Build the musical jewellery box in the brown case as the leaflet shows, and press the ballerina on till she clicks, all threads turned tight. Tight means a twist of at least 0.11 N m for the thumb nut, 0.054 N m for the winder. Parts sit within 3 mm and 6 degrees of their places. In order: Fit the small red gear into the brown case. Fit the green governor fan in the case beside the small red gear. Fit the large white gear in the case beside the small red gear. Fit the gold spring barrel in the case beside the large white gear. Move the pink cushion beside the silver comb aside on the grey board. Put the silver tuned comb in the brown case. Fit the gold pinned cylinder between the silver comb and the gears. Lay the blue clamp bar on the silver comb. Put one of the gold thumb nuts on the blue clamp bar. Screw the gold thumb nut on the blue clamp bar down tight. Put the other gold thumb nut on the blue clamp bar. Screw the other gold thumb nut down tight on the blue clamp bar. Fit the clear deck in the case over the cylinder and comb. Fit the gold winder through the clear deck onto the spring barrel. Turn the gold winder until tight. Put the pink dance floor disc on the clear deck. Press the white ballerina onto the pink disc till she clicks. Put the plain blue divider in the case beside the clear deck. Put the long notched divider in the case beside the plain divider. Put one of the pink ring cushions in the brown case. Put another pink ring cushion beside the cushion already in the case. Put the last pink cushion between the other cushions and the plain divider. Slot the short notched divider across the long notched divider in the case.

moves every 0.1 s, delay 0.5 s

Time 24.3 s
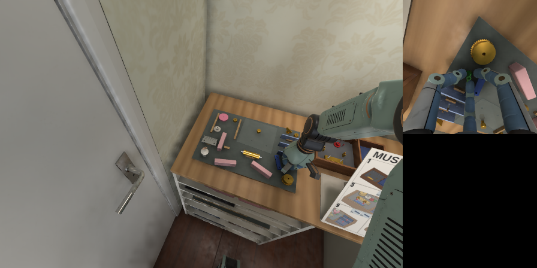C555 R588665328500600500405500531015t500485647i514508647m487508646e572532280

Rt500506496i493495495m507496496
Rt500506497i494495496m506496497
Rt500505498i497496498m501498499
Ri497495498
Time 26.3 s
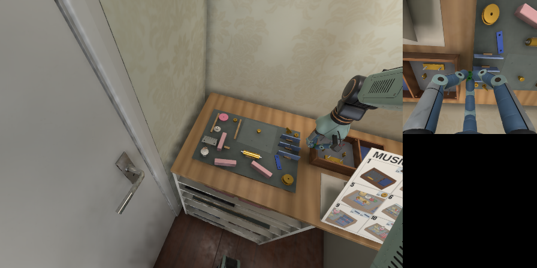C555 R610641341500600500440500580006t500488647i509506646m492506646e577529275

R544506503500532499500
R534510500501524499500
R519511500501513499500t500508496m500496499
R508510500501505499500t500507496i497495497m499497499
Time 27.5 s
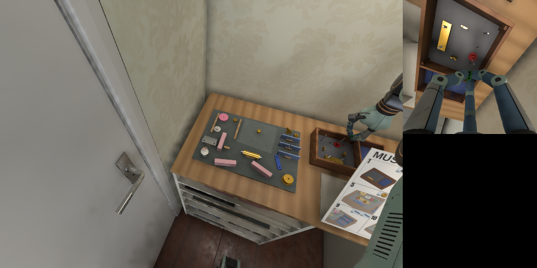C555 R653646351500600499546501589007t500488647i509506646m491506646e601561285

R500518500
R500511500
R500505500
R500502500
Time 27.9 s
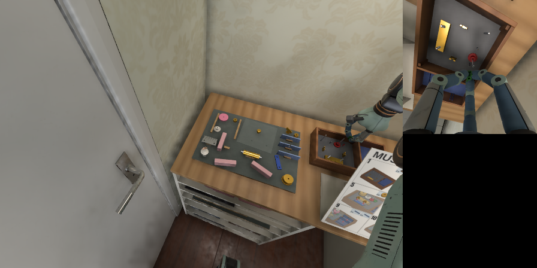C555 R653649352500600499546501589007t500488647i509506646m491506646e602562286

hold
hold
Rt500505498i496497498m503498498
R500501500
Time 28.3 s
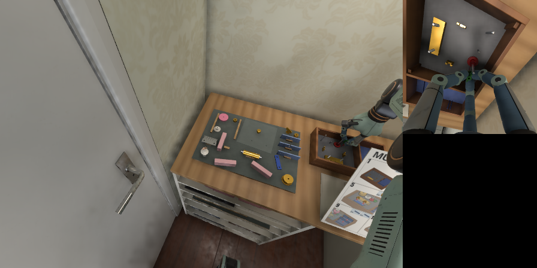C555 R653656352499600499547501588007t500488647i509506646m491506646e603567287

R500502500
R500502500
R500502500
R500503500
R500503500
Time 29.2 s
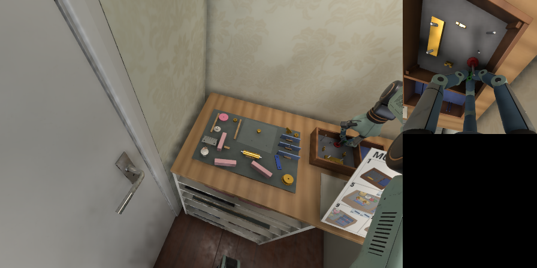C555 R653657352499600499547501588006t500488647i509506646m492506645e603567287

R500504501
R500504500
R500503500
hold
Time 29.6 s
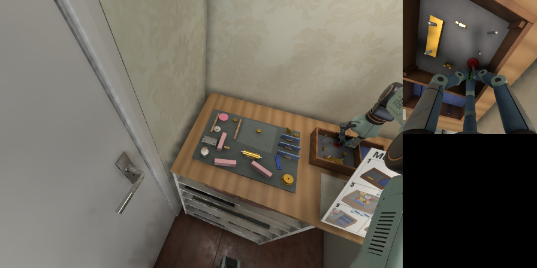C555 R653659352499600499547501588006t500488647i509506646m492506645e603568287

hold
Rt500504498i497497498
Rt500501500i499499500m501499500
Rt500499500i501501500m499501500
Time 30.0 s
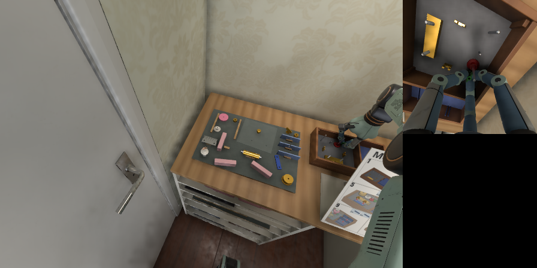C555 R653661352499600499547501588006t500488647i509506646m492506645e603569288

Rt500497500i503502500m497502500
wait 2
Ri502500500
Rm499500500
Rm499500501
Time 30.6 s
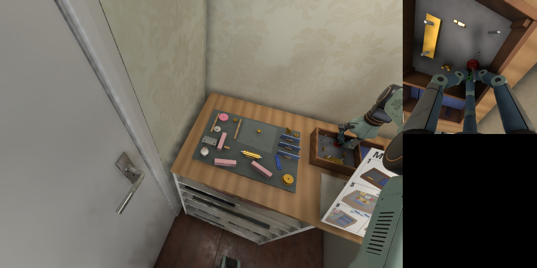C555 R653661352499600499547501588008t500487648i509507647m491506646e603569288

Rt500500499m498500501
hold
R500499500
R500494500
R499486500
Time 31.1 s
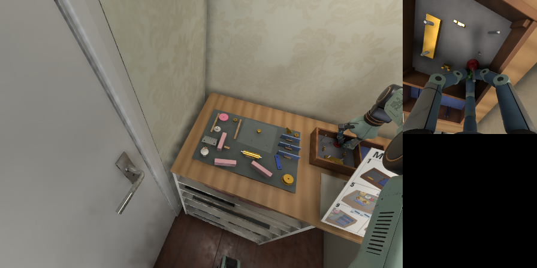C555 R653661352499600499547501588014t500485647i512508646m488508646e603569288

R496476500
R491468502
R474471505500502500500
R457478508500504500500t500499500i501500500
R445487510500505500500
R441494511500505500500
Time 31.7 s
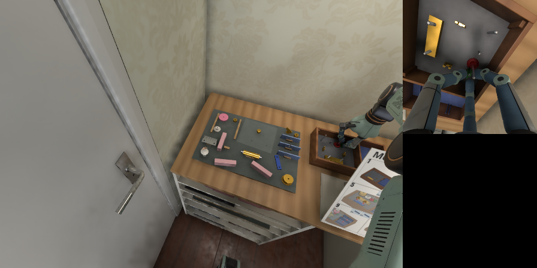C555 R653657352500600499547501588014t500485646i512508646m487507646e602565287

R442499511499505501500
R442500511500505501500i501500500m499501500
R440500512500505500500
R440499511500505500500
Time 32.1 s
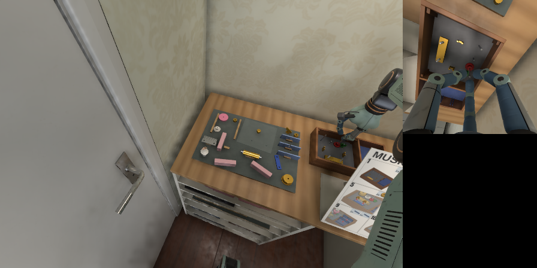C555 R642646354500600499549501587014t500485646i513508646m487507646e596556286

R441500511500505501500
R442500511500505501500t500499500m499500500
R441500511500505500500
R440500511500506500500
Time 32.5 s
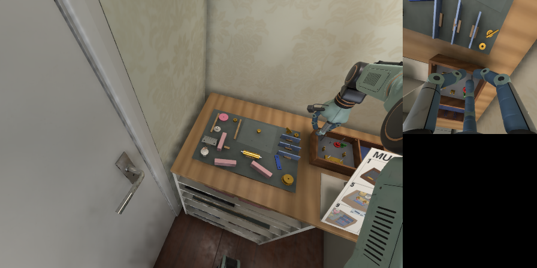C555 R613645359500600500557500582016t500484646i514508646m487508646e580545288

R440500511500506501500
R441500511500505501500i501501500
R442500511500505501500
R440500511501505500500
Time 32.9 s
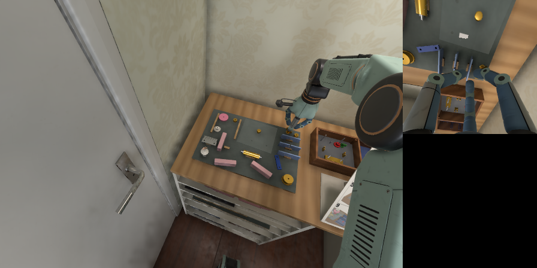C555 R591645364500600499562500578017t500484646i514508646m486508646e571543289

R441500511501505500500
R441502511500505501500t500499500i501500500m499501500
R445505510500505501500
R450510509500504500500
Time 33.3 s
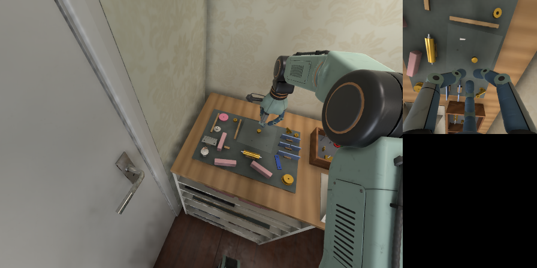C555 R566645369500600499569500573018t500483646i514508646m485508647e559543292

R461515507501503500500
R474519505501502501500
R487517503
R496512501
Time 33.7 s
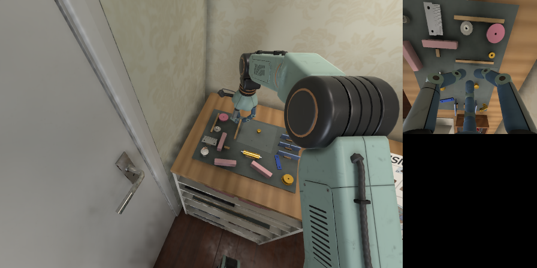C555 R537645374500600500575500567019t500483646i515509646m485509646e544550296

R499506500500500500500
hold
hold
hold
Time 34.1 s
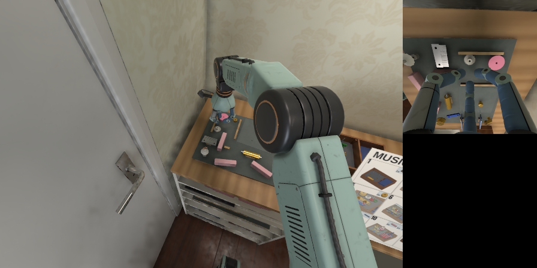C555 R523651377500600500577500564020t500482646i516509646m484509647e538556298

R500506500
R500512501
R500520501
R500524501
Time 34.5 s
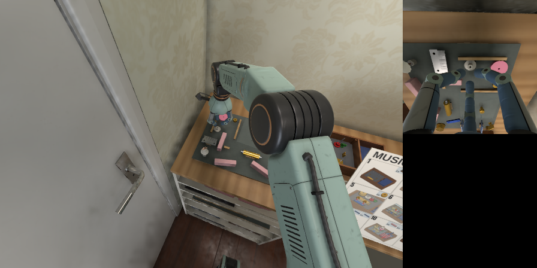C555 R521654377500600500577500563020t500482646i516509646m484509647e537558299

R500520500
R500512500
R500506500
hold
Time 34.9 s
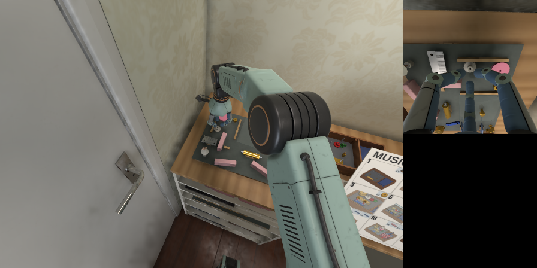C555 R521658378500600500577500563020t500482646i516509646m484509647e537559300

hold
Rt500504500i496498500m504498500
hold
Rt500504500i496498500m504497500
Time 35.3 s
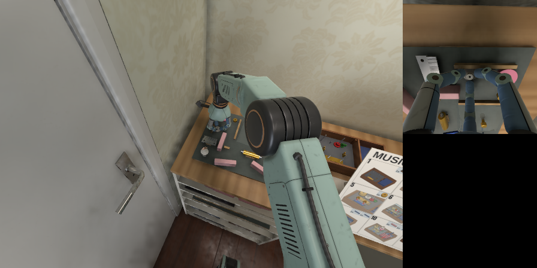C555 R521665378500600500577500563020t500482646i516509646m484509647e537564301

Rt500501500i499500500m501499500
Rt500503498i495497497m505497497
R500500500t500506497i491495495m509495495
Rt500508496i488493493m512493493
hold
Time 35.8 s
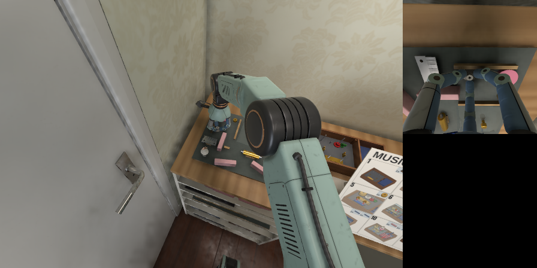C555 R521665378500600500577500563016t500485646i514508647m486508647e537564302

hold
R500494500
R502487500
R513484499500498500500
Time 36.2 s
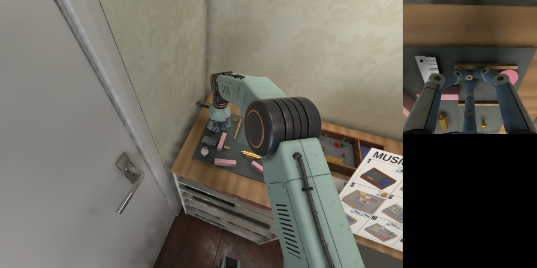C555 R521665378500600500577500563015t500485646i513508647m486508647e537564302

R526485497500497500500
R542487496500495500500
R554490495500492500500
R561492494500491500500
R561493494500492500500
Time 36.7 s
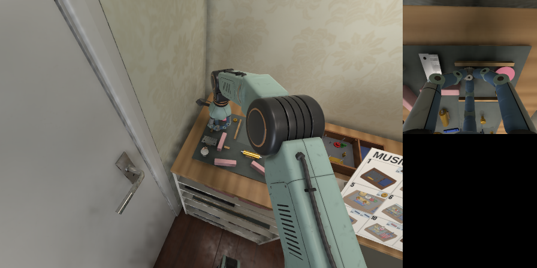C555 R524661377500600500577500564015t500485646i513508647m486508647e538561301

R562494494499492500500
R562494493499492500500
R562494493500491499500
R561494492500491499500
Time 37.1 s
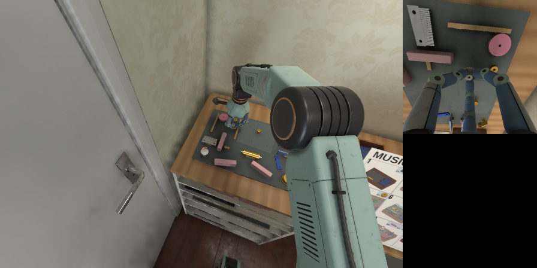C555 R545656375500600500570500572015t500485646i513508647m486508647e549553298

R562494491500492500500
R562494491500492500500
R561494489500492499500
R561494487499492499500
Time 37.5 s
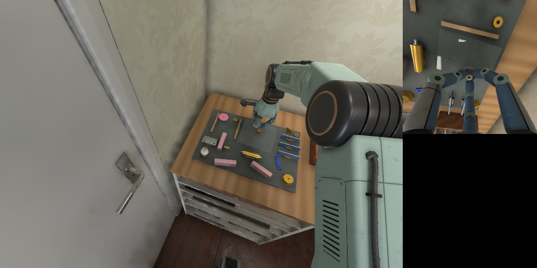C555 R572654372499600500560500580015t500485646i513508647m486508647e563550296

R560494487500491499500
R560494485500491500500
R558494485500492500500
R553495485500493499500
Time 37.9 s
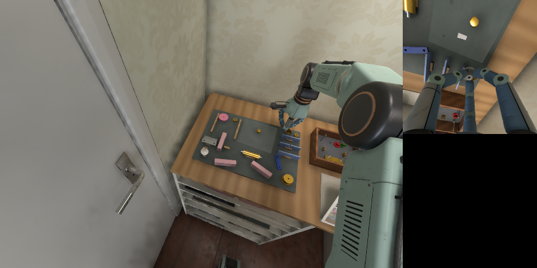C555 R595651368499600500551500586015t500485646i513508647m486508647e572550294

R544496488500494499500
R536496490500495499500
R523498493499497499500
R514499496500498500500
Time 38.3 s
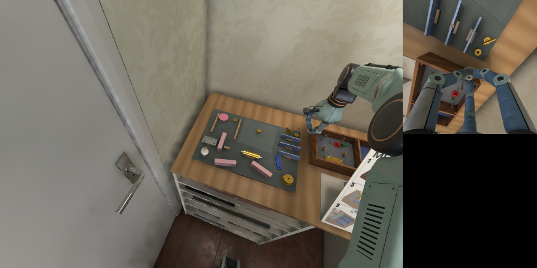C555 R621648362499600500539500592015t500485646i513508647m486508647e585552290

R506499499500499500500
hold
hold
hold
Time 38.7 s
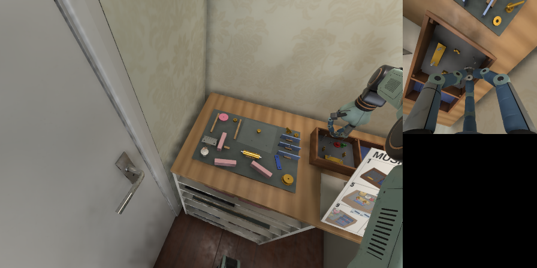C555 R640647356500600500531500595015t500485646i513508647m486508647e595557288

R500506500
R500513500
R499520500
R499523500501500500500
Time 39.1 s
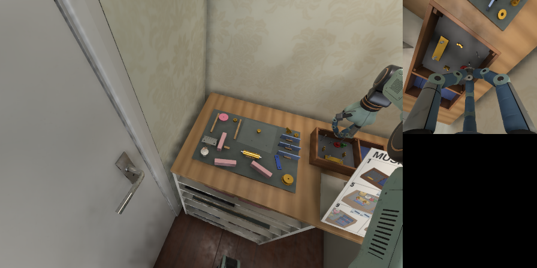C555 R642646356500600500530500595015t500485646i513508647m486508647e596558287

R500520500
R500513500
R500506500
hold
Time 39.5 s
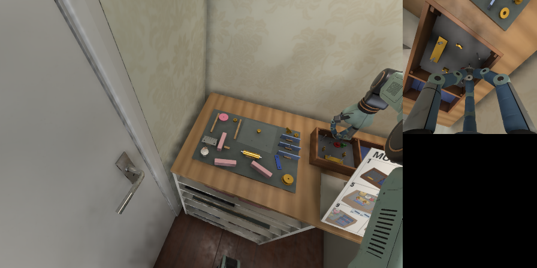C555 R641651356500600499530501595015t500485646i513508647m486508647e596560288

hold
hold
R500501500
hold
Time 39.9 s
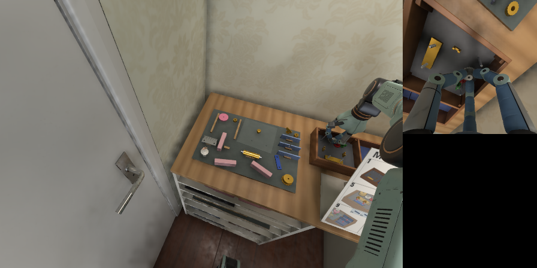C555 R641658356500600500530500595015t500485646i513508647m486508647e597562289

R500502500
R500503500
R500503500
R500503500
R500504500
R500504500
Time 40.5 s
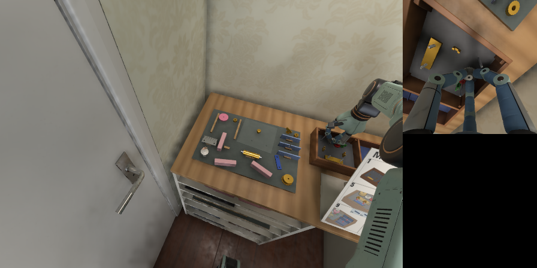C555 R641658356500600500530500595015t500485646i513508647m486508647e597562289

R500505500
R499505500
R499504500
R500504500
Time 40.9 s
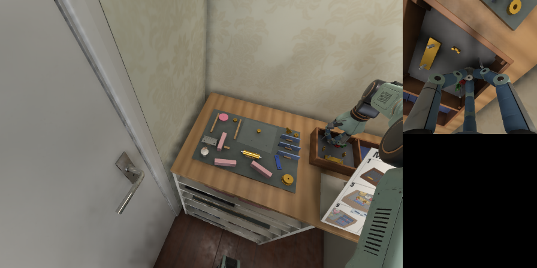C555 R641659356500600500530500595015t500485646i513508647m486508647e597563289

hold
hold
hold
Rt500508496i490494494m511494494
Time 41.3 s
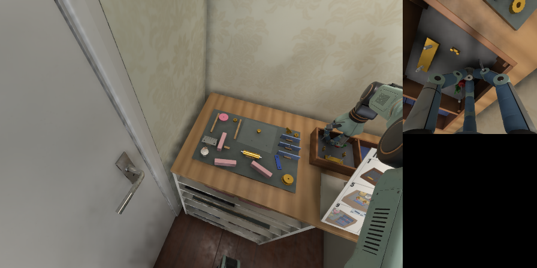C555 R641661356500600500530500595015t500485646i513508647m486508647e597564289

Rt500504498i494497497m506497497
Rt500499500i500500499m500500499
Rt500497500i502501499m498501499
Ri502501500
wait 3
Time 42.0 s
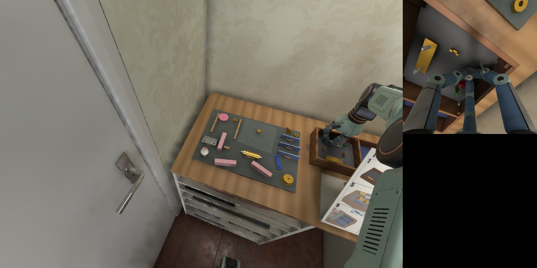C555 R641662356500600500530500595015t500485646i513508647m486508647e597565290

R500493500
R499485500
R498478499
R495475498t500498500i502501500m498501500
R481478496
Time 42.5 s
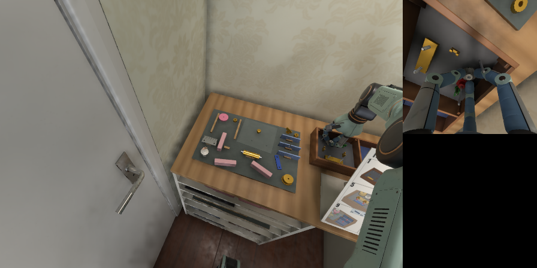C555 R641662356500600500530500595020t500482646i515509647m485509646e597565290

R464486492t500496500i504503500m496503500
R450493488
R444498482t500495500i505503500m495503500
R444499474t500496500
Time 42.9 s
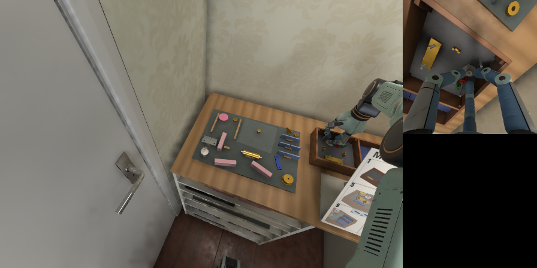C555 R641656356500600500530500595020t500482646i515509647m484509646e597561289

R447499467t500495500i505502500m495503500
R452500460
R457500456t500496500i504502500m496502500
R461501454t500497500
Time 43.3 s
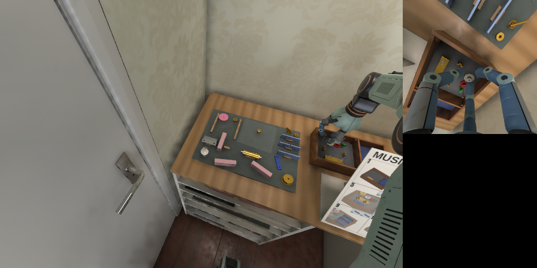C555 R627650353500600501530499595027t500478646i518511647m481511646e589547285

R465502455t500497500i503502500m497501500
R472504463t500498500
R478507471
R487509482
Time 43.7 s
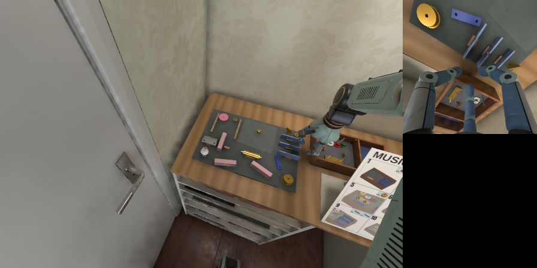C555 R602650337500600501530499595039t500473646i524513647m476514646e575528275

R494509491
hold
hold
R500500500
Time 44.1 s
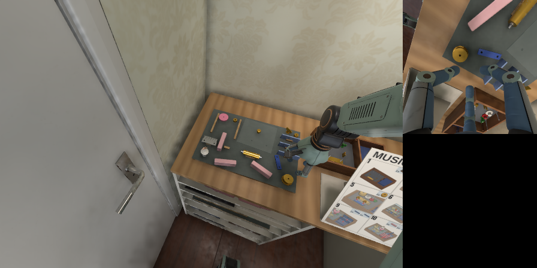C555 R588651319500600501530499595046t500469646i527515647m473515646e569520267

hold
R500501500
R500506500
R500513500
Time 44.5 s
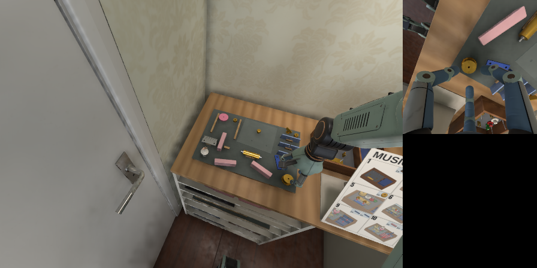C555 R585654315500600500530500595047t500469646i527516647m473515646e569520267

R499521499
R499524499
R500520499
R500513500
R500506500
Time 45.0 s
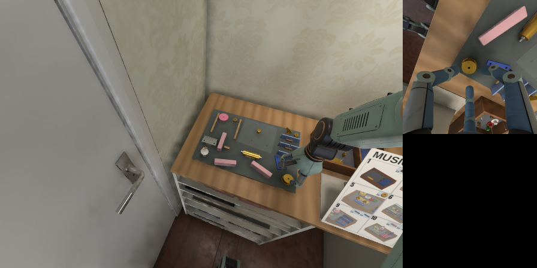C555 R585656316500600500530500595047t500469646i527516647m473515646e570522269

R500502500
hold
Rt500505500i495497500m504498500
hold
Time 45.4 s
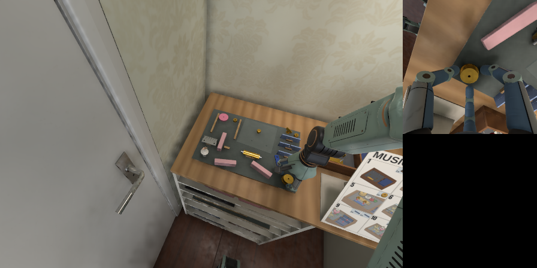C555 R585664315500600500530500595047t500469646i527516647m473515646e571526274

Rt500505500
Rt500505500i495497500m504498500
Rt500505500i495497500m504498500
Rt500499500i495497500
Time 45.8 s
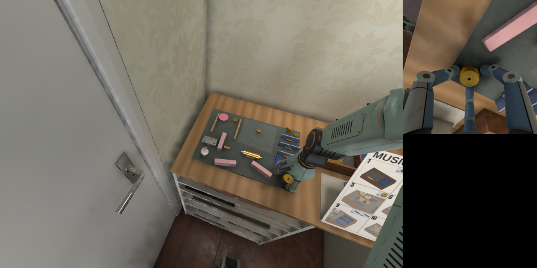C555 R585665315500600500530500595047t500469646i527516647m473515646e571527275

Rt500502499i497498498m502499499
Rt500507497i492495496m507496497
Rt500512496i487493494m512494495
Rt500512495i486492493m513493494
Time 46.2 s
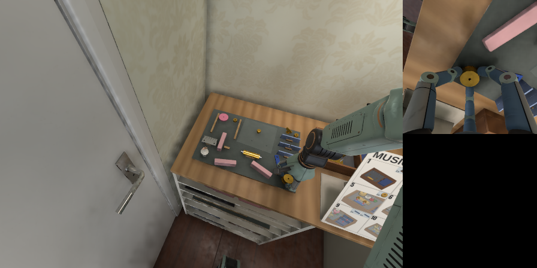C555 R585665315500600500530500595035t500475647i522512647m477513646e571527275

Rt500511496
Rm513492494
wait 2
R500493500t500507497i491494496m509495496
R501486502500499500500
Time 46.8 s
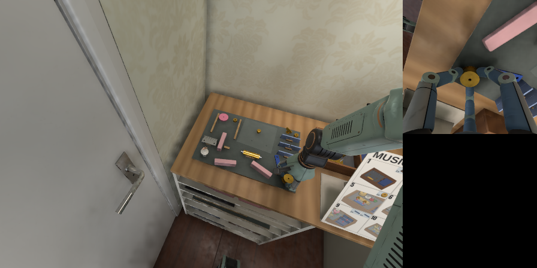C555 R585665315500600500530500595032t500477646i520512646m478512646e572527275

R505482513500491499500
R510481526499482499500t500508497i490494496
R516484541499473500500t500509497i489494495m511494496
R523487550500465500500t500511496i487493494m512493495
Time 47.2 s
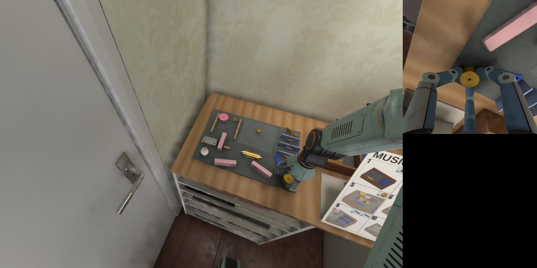C555 R585664315500600500530500595032t500477646i520512646m478512646e571526274

R531489551500460500500i487492494m513493495
R538489547500458500500
R545489541500458500500m513493494
R549489534500459500500
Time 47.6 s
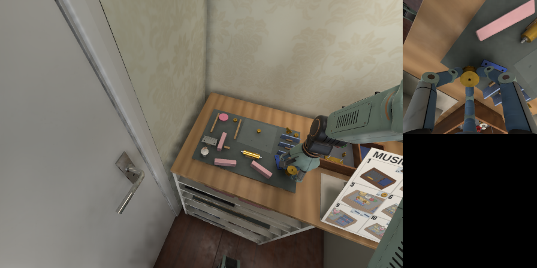C555 R588657323500600500512500599032t500476646i520511646m478512646e571525273

R551490528500461500500
R550491524501464500500
R543492518501470499500
R534494513501477499500
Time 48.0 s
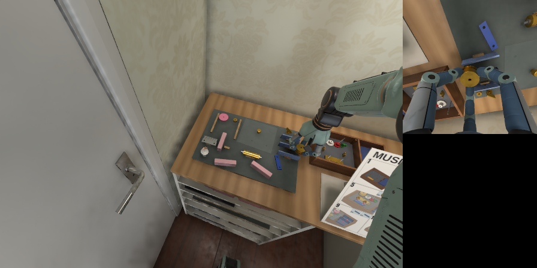C555 R603653344500600499454501589031t500477646i520511646m478512646e576534281

R523496509500484499500
R514497506500490500500
R506498503
R502500500
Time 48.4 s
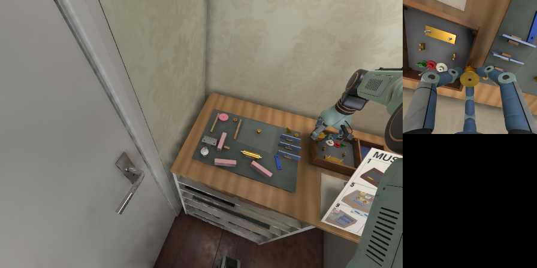C555 R624648355499600498414500551031t500477646i520511646m479512646e586547287

R500500500501500499500
hold
hold
R500504499499500500500
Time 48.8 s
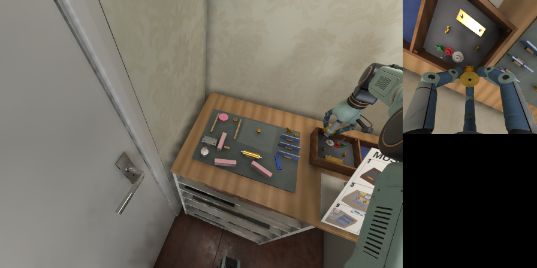C555 R633647359500600498405500532031t500477646i520511646m479512646e591556289

R500508499498500500500
R500509500497500500500
R499506501
R499504500499500500500m512492495
